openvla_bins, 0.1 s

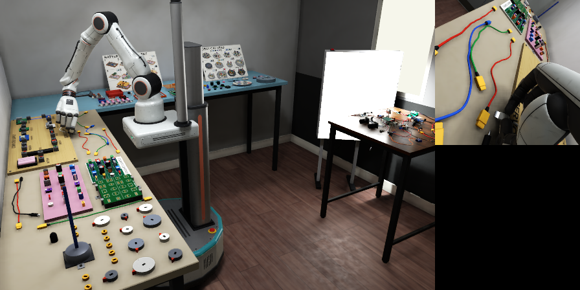R -780 -60 1863, -20 95 23, 40 29 -87, 1, tips 24 50 155, 26 81 157, 9 64 89, -14 61 80, -31 60 72. Base. Camera 1516, -2 -92 -39

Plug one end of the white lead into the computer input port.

128 131 129 135 129 115 0 128 126 129 128 130 128 128 128 128 128 128 128 128 128 128 128 128 128
